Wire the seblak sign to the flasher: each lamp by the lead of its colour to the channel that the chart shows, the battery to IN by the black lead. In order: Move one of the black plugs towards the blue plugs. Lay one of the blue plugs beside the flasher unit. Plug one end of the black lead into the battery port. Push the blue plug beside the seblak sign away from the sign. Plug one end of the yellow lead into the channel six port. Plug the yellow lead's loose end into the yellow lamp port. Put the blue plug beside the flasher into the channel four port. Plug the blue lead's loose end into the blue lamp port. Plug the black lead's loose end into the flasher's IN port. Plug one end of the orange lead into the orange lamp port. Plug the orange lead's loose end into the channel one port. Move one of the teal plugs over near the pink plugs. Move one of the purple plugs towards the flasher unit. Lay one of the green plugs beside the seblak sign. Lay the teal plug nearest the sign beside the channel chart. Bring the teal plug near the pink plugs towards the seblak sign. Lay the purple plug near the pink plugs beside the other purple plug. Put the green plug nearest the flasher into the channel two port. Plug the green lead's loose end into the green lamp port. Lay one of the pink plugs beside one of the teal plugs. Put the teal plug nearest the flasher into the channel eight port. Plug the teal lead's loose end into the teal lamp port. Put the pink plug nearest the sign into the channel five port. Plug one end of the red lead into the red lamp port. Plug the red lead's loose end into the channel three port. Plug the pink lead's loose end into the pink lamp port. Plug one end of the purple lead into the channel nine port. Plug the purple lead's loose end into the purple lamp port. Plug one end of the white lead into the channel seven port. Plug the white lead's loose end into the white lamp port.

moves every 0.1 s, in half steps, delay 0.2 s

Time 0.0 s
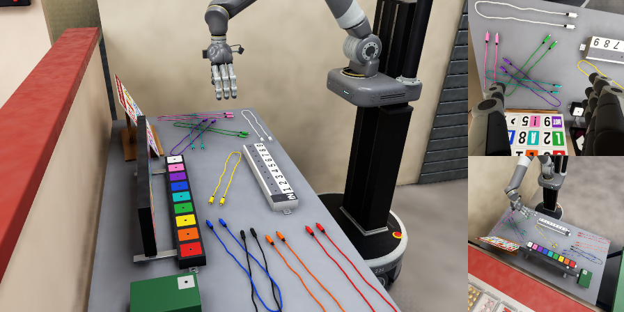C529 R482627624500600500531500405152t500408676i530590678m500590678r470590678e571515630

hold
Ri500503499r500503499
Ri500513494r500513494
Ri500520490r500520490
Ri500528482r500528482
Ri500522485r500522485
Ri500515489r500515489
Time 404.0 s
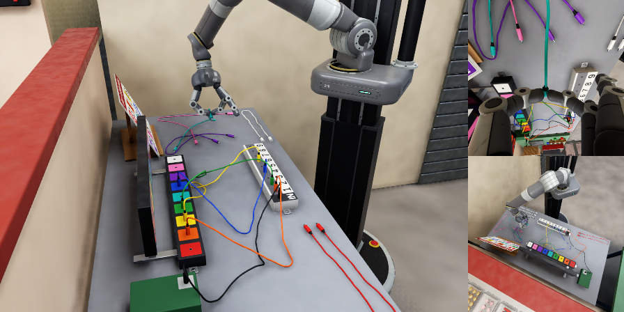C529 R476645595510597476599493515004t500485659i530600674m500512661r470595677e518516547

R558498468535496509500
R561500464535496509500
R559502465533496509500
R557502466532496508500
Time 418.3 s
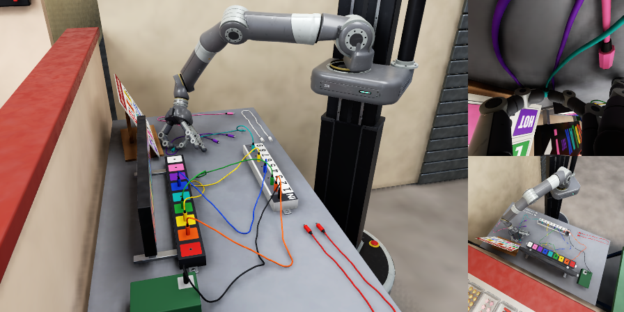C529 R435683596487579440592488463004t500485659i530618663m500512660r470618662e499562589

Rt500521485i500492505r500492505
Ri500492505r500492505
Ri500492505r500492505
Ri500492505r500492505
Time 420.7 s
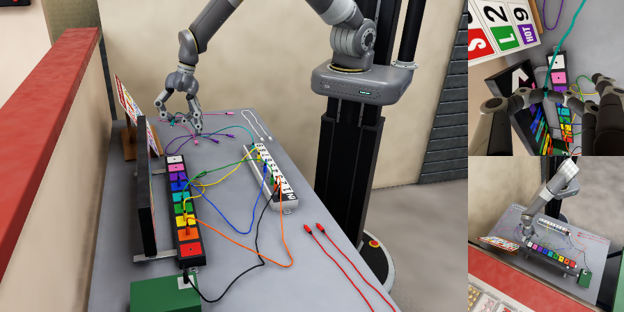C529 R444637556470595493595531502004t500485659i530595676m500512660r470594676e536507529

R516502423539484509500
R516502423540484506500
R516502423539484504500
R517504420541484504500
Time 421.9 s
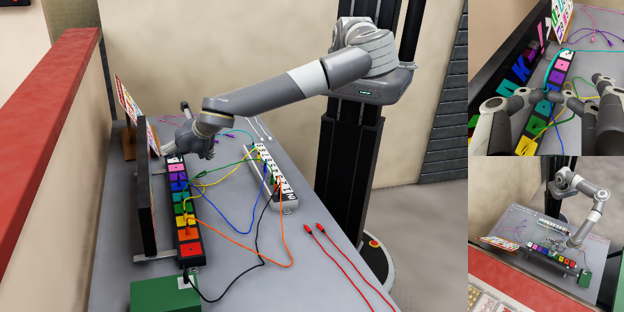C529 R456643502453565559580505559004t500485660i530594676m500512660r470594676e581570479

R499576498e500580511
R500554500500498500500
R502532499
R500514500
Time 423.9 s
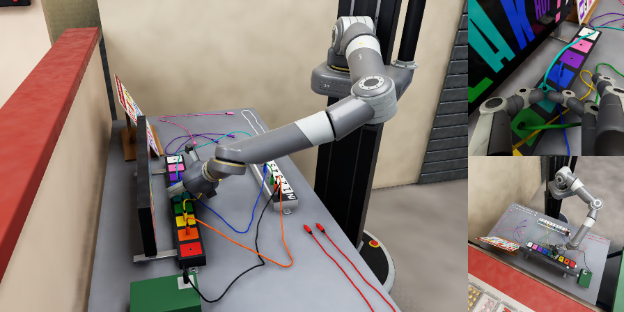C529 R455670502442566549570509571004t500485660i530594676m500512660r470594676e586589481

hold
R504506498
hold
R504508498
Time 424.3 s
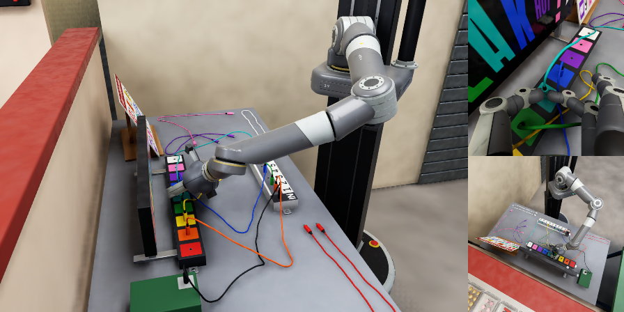C529 R455670501442565549570509571004t500485660i530594676m500512660r470594676e586589481

R504514498
R504518498
R504522498
R504524498
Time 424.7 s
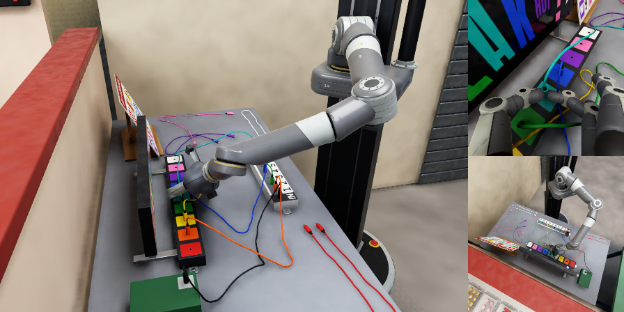C529 R455670501442565549570509571004t500485660i530594676m500511659r470594676e586590481

R502522499
hold
R501514502
R501512502
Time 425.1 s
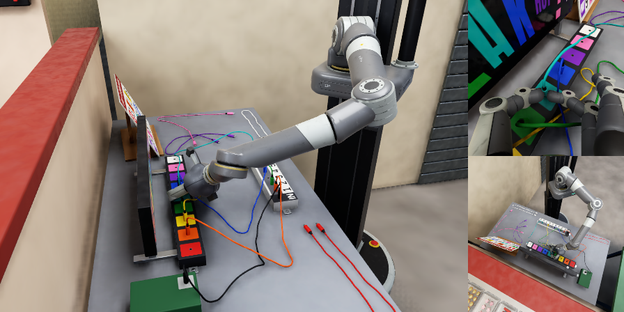C529 R455672501442565549570509571004t500484660i530594676m500511659r470594676e586591481

hold
hold
R500500500500500500500
hold
hold
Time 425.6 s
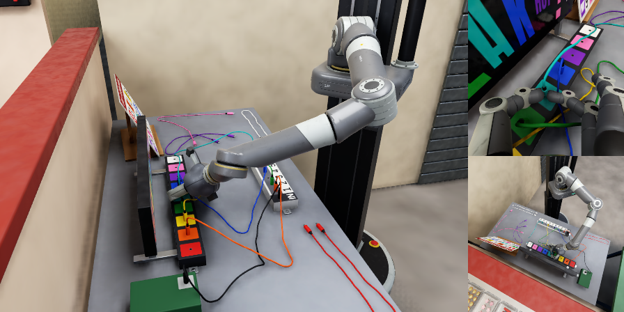C529 R455672501442565549570509571003t500484660i530594676m500511659r470594676e587590481

hold
Rt500521485i500502499m500472481r500502500
Rt500512491i500512494m500484490r500511495
Rt500498497i500517491m500501498r500518490
R498502501t500492498i500522486m500510501r500522487
Rt500491498i500516489m500512501r500519487
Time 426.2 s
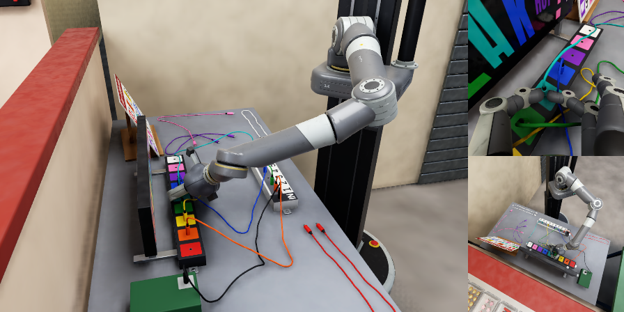C529 R455672501442565549570509571004t500484660i530600674m500511659r470600674e587590481

Ri500514489m500513502r500514489
Rt500496500m500509502r500506495
Rt500499500i500506495m500503501
Ri500503498r500505496
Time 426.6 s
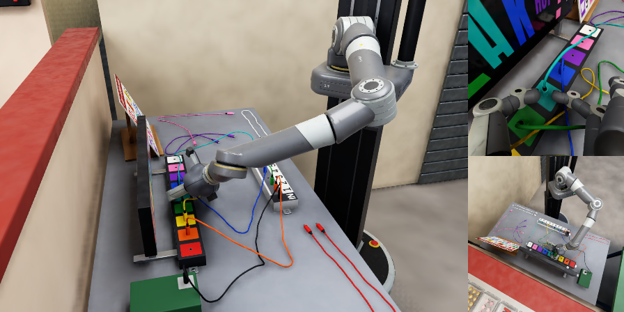C529 R455672501442565549570509571023t500476658i530621660m500523660r470620661e586591481

Rm500499500r500502498
R502500499m500498500
R504504498m500498500r500501499
R507502497499502498500m500498500
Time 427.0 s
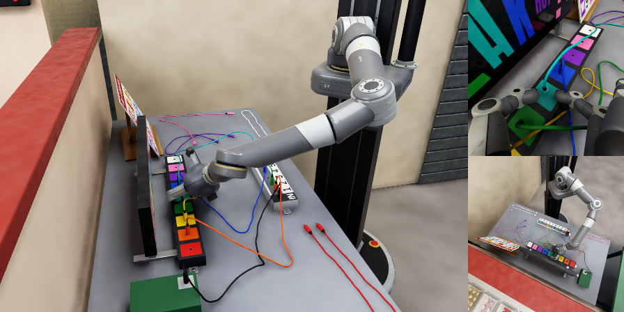C529 R455672501442565549570509571025t500476658i530625656m500524660r470623658e586591481

R513486490r500503497
R520468482m500499500
R525452478
R524442480
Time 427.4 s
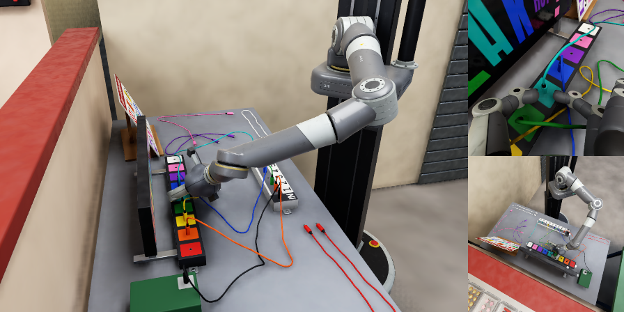C529 R457670499443566549570509571023t500476658i530625657m500522660r470623659e589588480

R514436487
R506430495502500499500
R502422499
R500422500
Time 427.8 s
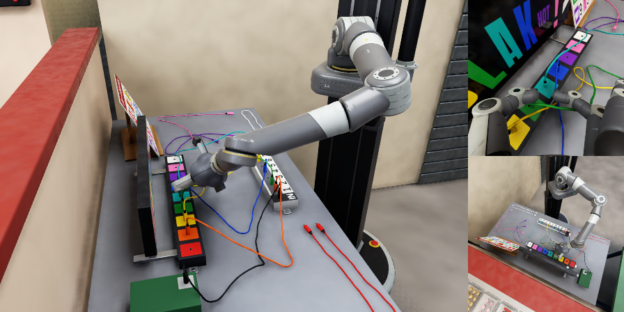C529 R462657496443566549570509571023t500476658i530625657m500522660r470622659e594579479

R501436502
R497456503499500498500
R491476515497498493500
R484490529491492484500
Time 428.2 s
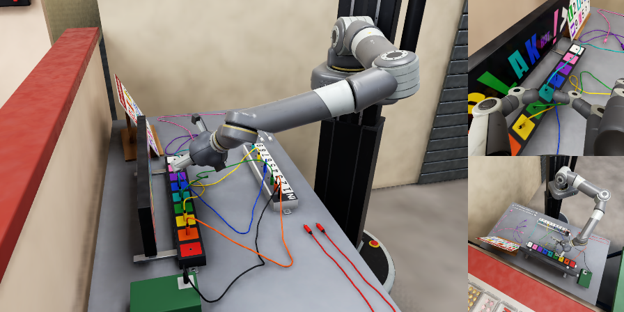C529 R462641496443566549570508571023t500476658i530625657m500522660r470622659e595569478

R475496546485486476500e439406510
R467496559482484471500
R462498567483482468500
R459498575484478470500
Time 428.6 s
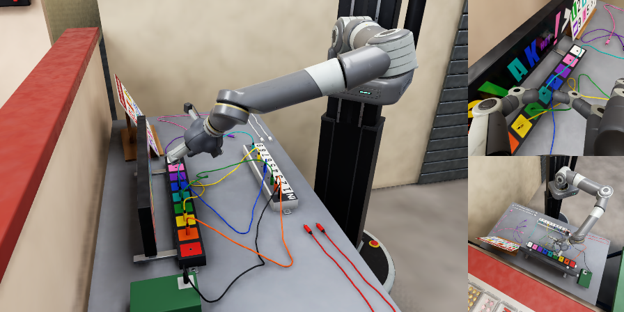C529 R458639503450577539565504575023t500476658i530625657m500522660r470622659e583550481

R455496581486474473500
R451494592494470481500
R444496606501464493500
R449500602507466506500
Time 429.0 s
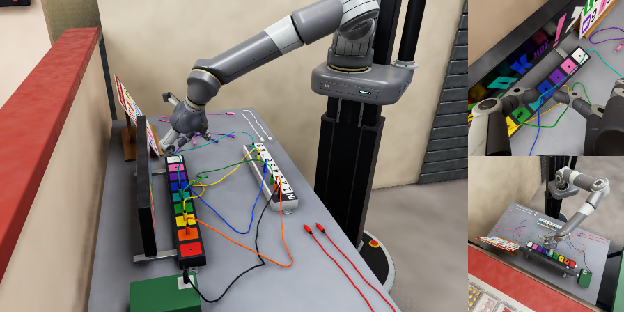C529 R449639520462590523551500586023t500476658i530625657m500522660r470622659e557527496

R460500582509474516500
R469500564509480520500
R473502558509480520500
R476508554509484520500
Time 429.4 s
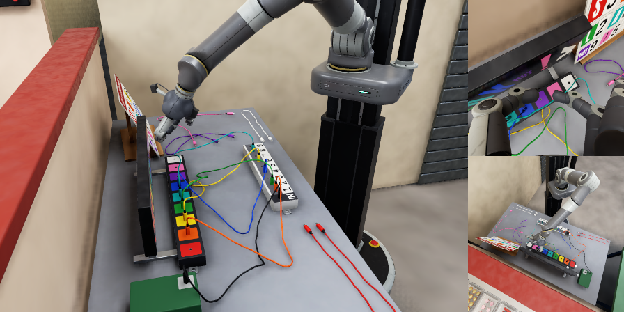C529 R438639540453586518530496595023t500476658i530625657m500522660r470622659e544515512

R479512547509486520500e445466601
R486524528505490515500e448488580
R493544510e454514545
R498562501499498503500e455534522
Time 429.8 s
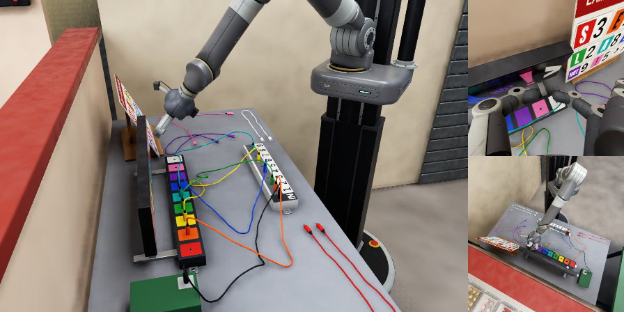C529 R433641552439577517519493598023t500476658i530625657m500522660r470622659e532509532

R499570498e457544512
R502560499e467538508
R503540501e477526508
R500520500e487512506
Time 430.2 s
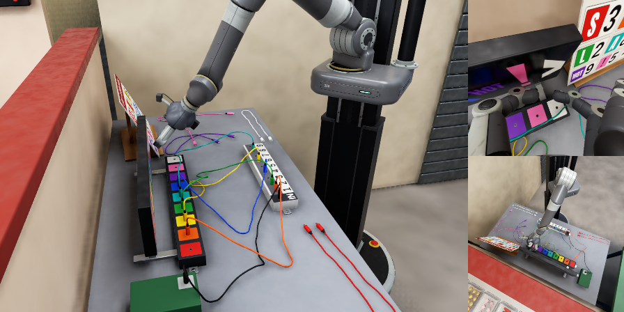C529 R432655552437576516517493598023t500476658i530625657m500522660r470622659e523517535

Re495504502
hold
hold
R503518501
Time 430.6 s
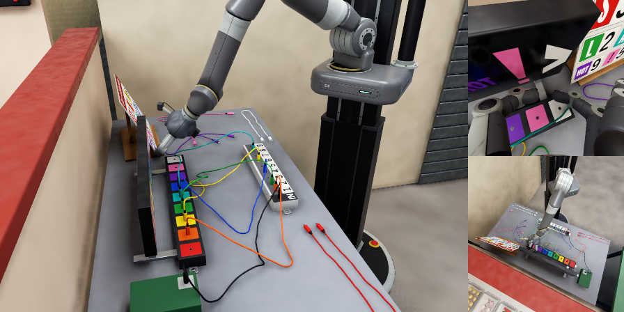C529 R432659552437576516517493598023t500476658i530625657m500522660r470622659e522519535

R503540501
R503552501
R504552500
R507542501
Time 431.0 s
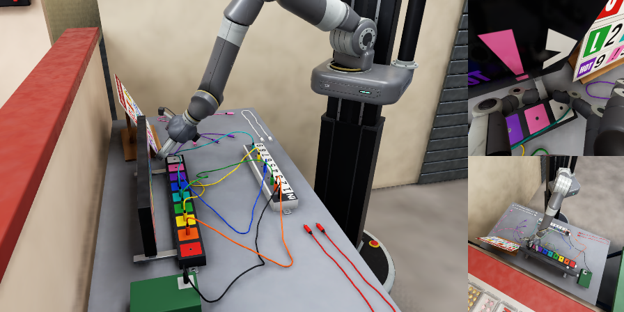C529 R432666552437576516517493598023t500476658i530625657m500522660r470622659e518524536

R508530503
R515518504
R525510506
R538504511500500496500
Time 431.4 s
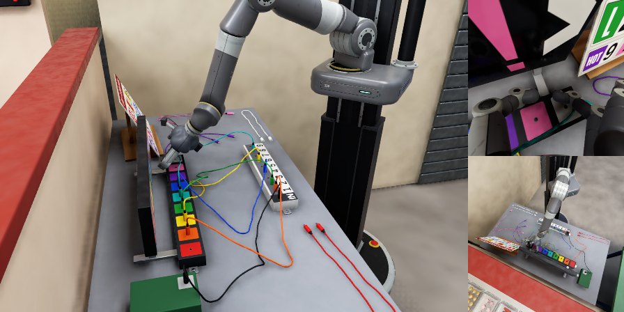C529 R434673553437576516517493598023t500476658i530625657m500522660r470622659e515529537

R548500514499500492500
R554500518499500487500
R557500520499500483500
R559504520497500479500
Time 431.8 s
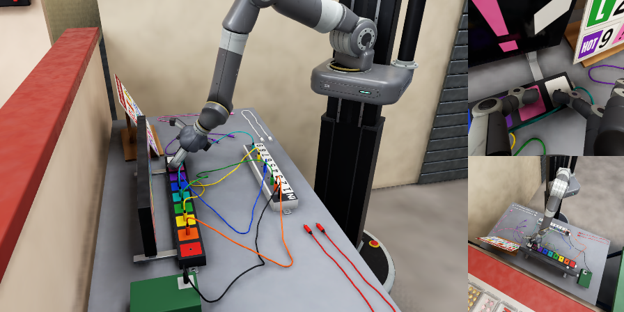C529 R445674556442580516517493598023t500476658i530625657m500522660r470622659e516525540

R558510518496500477500
R554520518496500477500
R547528516498500477500
R544528515498500477500
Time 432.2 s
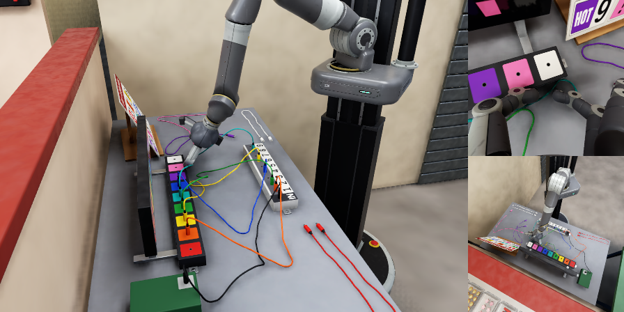C529 R458676560455588514516492598022t500476658i530625657m500522660r470622659e516521545

R543522514498500481500
R542514512497500484500
R537506510498502486500
R527494506500500489500
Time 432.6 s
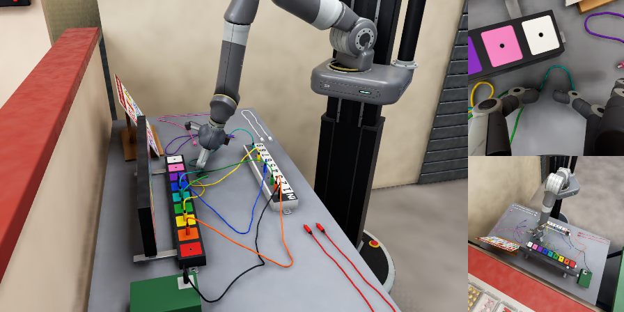C529 R468681563468594513515492599022t500476658i530625657m500522660r470622659e515521548

R517484503499500494500
R503464503
R495446502
R487432501501500502500
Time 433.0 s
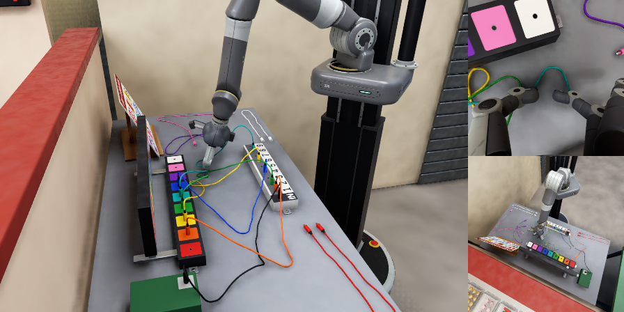C529 R472678564473596512515492599022t500476658i530625657m500522660r470622659e517517548

R487428506501500506500
R489438509501500508500
R491452510501500508500
R495474504
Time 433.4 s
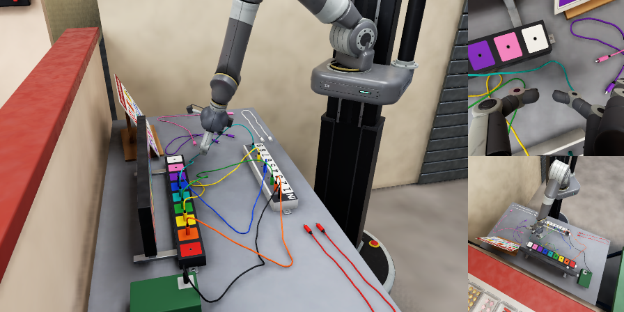C529 R469663565469594512515492599022t500476658i530625657m500522660r470622659e526506548

R498492501501500502500
R500502500
hold
R500498500t500503500m500497500r500502498
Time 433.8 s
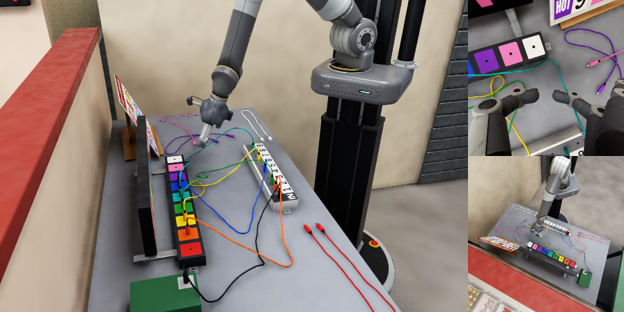C529 R468659566467594513515492599022t500476658i530625657m500522660r470622659e528503548

R500490500t500504498i500499501m500493497r500501499
R501476502t500503500i500499500m500497500r500503497
R500454504498496496500t500505498i500499501m500492497r500502498
R495432509497490493500t500510495i500496504m500485492r500499501
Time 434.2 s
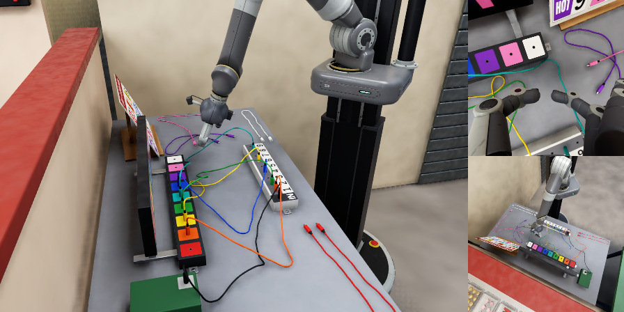C529 R468657566467594513515492599015t500479657i530624658m500517659r470621660e530502548

R490414522495476485500t500500501i500504496m500502501r500505496
R487404534494462476500i500503497r500505496
R483398549494448472500t500495503
R479398560496438471500r500502498
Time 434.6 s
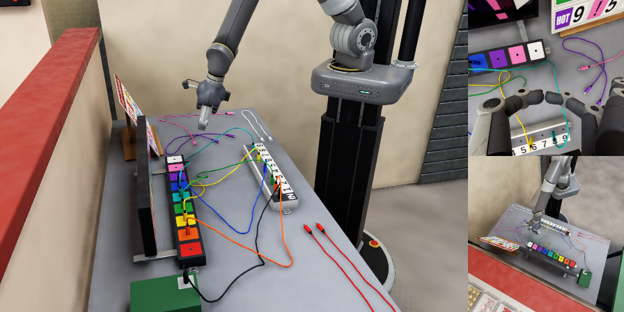C529 R467639570476597505497494600008t500482657i530623658m500514658r470623659e540491557

R478406563498434475500
R479422560500434480500
R479452560503434488500
R480488559501434493500
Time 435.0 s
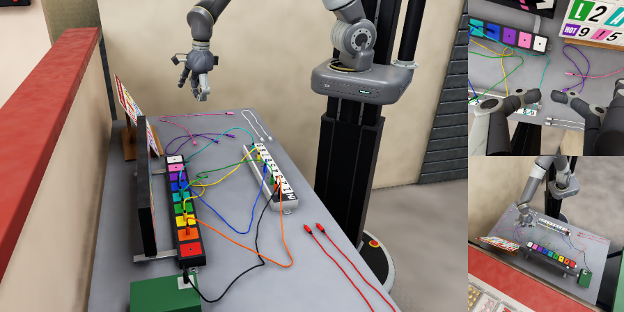C529 R463619582493600496449500586016t500479658i530625657m500518660r470625657e543487572

R480530559498434496500
R481562561495434502500
R481584561485436507500e450550590
R483590560477440508500e451564612
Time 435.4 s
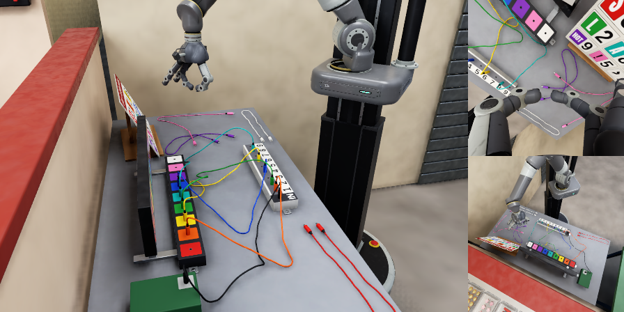C529 R459624595498600493413502549016t500479658i530625657m500518660r470625657e535492582

R485584555472446510500e462572620
R486576548466452511500
R487570545462458513500
R488568542460466513500
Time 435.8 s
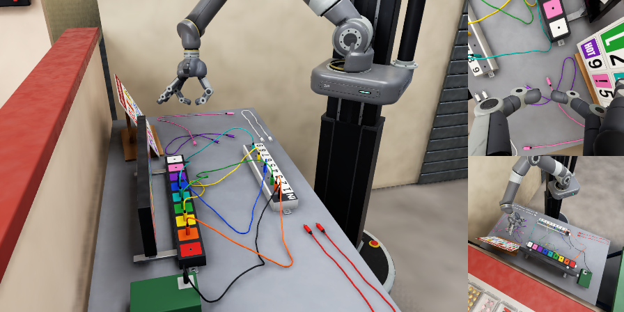C529 R456642607500596472400502507016t500479658i530625657m500518660r470625657e526509608

R490566537459470512500e479612586
R491564533459472512500e471620559
R490568526464476512500e475628551
R492574526467480510500e477636537
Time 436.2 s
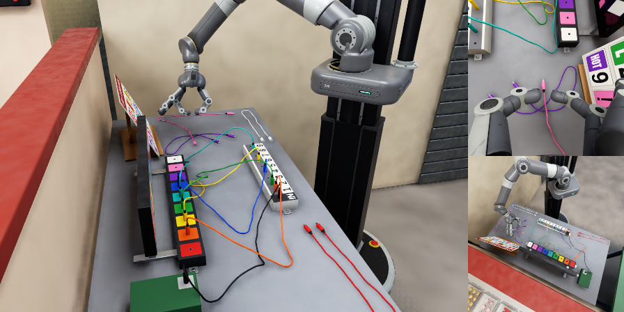C529 R453656615503583444402492482016t500479658i530625657m500518660r470625657e520533627

R497564517476488506500e485610520
R498542505488496503500e493564508
R499520498
hold
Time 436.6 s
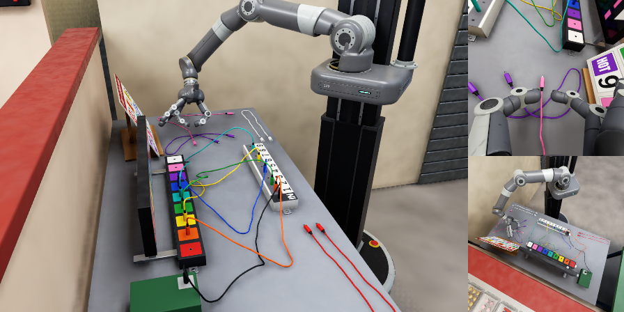C529 R452669618506572431405483474016t500479658i530625657m500518660r470625657e517556632

R500502500
hold
hold
R504510489
R508528470
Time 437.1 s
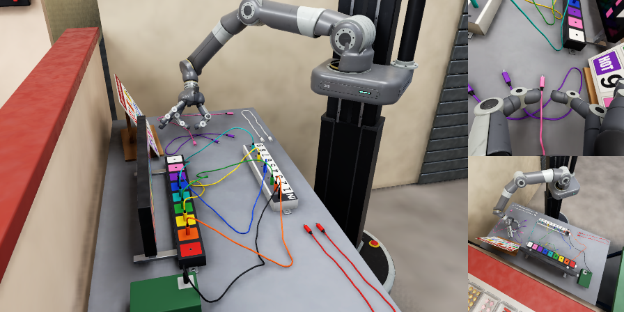C529 R452670618505572431405483475016t500479658i530625657m500518660r470625657e517557632

R509540461
R508542464
R507536477
R504526489
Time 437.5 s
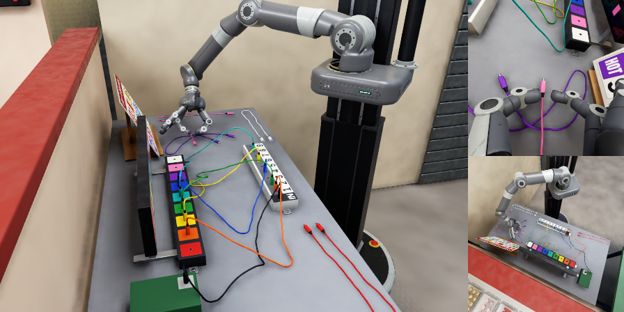C529 R454677612505572431405483475016t500479658i530625657m500518660r470625657e515559631

R499516498
R500512500
R500508500
hold
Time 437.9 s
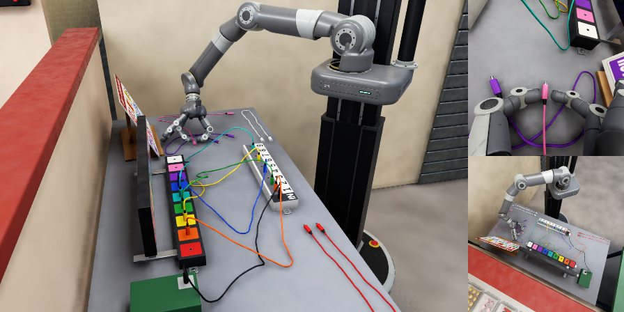C529 R454682610505572431405483475016t500479658i530625657m500518660r470625657e515562631

hold
Rt500506500m500495500
hold
Rm500495500
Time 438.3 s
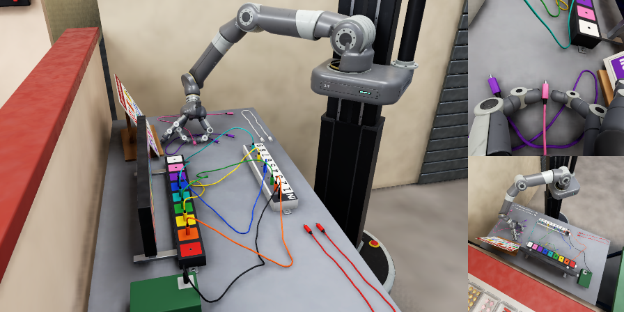C529 R454683610505572431405483475015t500480658i530625657m500518660r470625657e515563630

Rt500504500m500495500
Rt500503500m500495500
Rt500498500m500499500
Rt500506495i500496503m500488492r500496503
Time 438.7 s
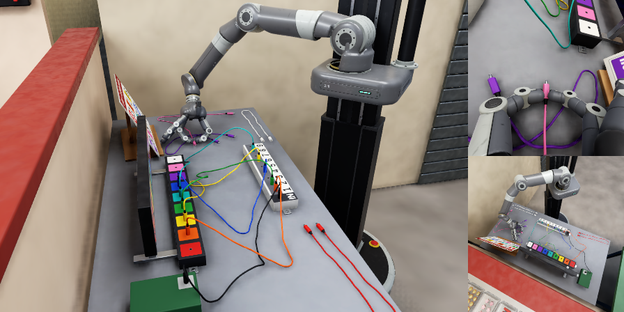C529 R454683610505572431405483475005t500485658i530625657m500513661r470625657e515563630

Rt500513491i500493506m500478484r500493506
Rt500518487i500493506m500472478r500493506
Rt500516489i500492506m500474481r500492506
Rt500515491i500492506m500477485r500492506
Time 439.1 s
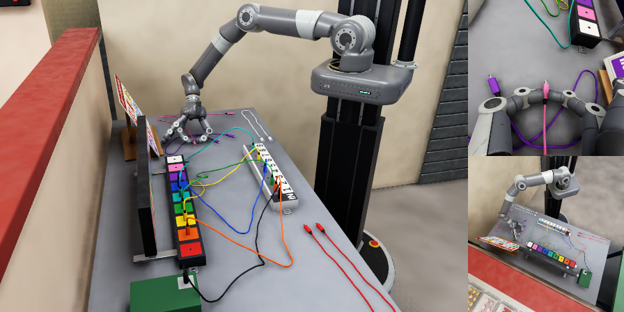C529 R454683610505572431405483475005t500485658i530619661m500512660r470619662e515563630

Rt500511493i500492506m500482489r500492506
Rt500509495i500492505m500485492r500492505
Rt500510494i500492505m500483490r500492505
Rt500512493i500492505m500480488r500492505
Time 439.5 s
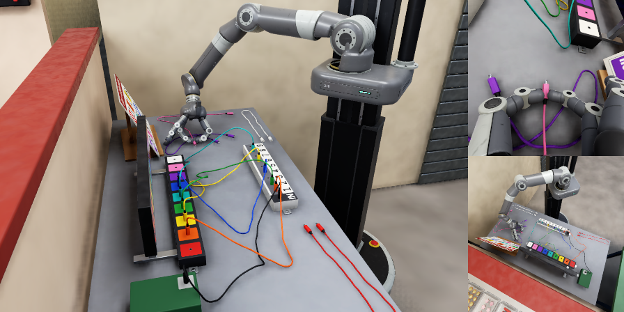C529 R454683610505572431405483475004t500485658i530610668m500512660r470612667e515563631

Rt500514491i500492505m500477485r500492505
Rt500516490i500492504m500475483r500492505
Rt500519488m500471479r500492505
Rt500520487m500470478r500492505
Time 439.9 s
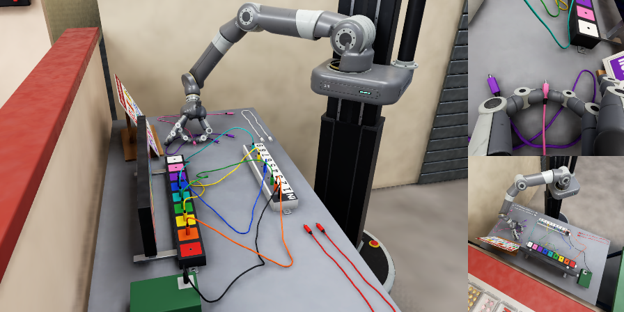C529 R454682610505572431405482475004t500485658i530601674m500512660r470609669e515562631

Ri500496501m500469477r500492505
Rt500520486
hold
Rr500494503
hold
R504500498
R504490498r500492504
R502476499r500492505
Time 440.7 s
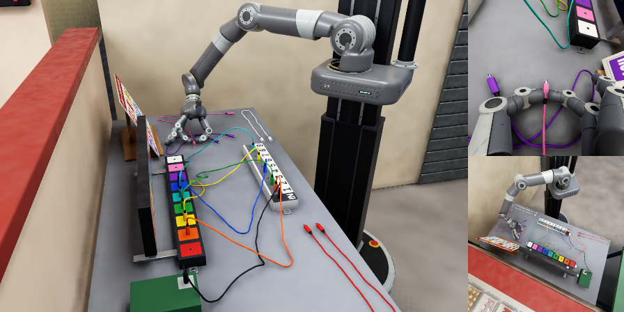C529 R454682609504572431405482475004t500485658i530594676m500512661r470606671e515562631

R500452500r500492504
R500428500t500517489i500499501m500473481r500493503
R500410500t500514491i500497502m500477485r500496502
R501400497502498499500t500511493m500482489r500495502
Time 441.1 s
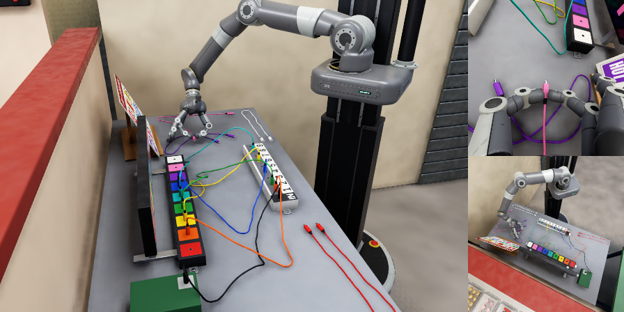C529 R454672609505572431405482475004t500485659i530594676m500512661r470596676e516553631

R503396488509498500500t500513492i500499501m500479487r500498501
R507402473517500503500t500515490i500501499m500476484r500499500
R514422452527500506500t500517489i500502499m500473482e531378447
R520440436534498507500t500519487i500502499m500471479r500501499e532382429
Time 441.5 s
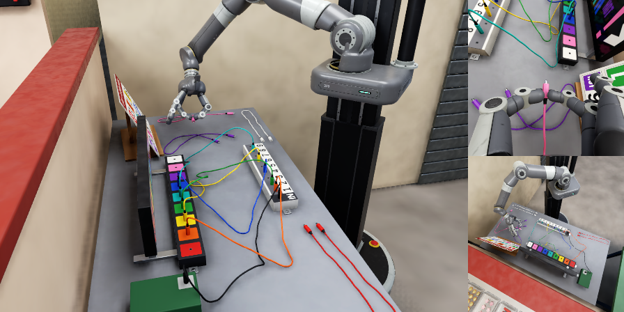C529 R455650607503577437405483474004t500485659i530592677m500512661r470593677e521530625

R522446431538498507500t500521486m500469476
R528458420542498505500
R536470405544498506500r500501500e537410387
R541480401545498508500e542426398
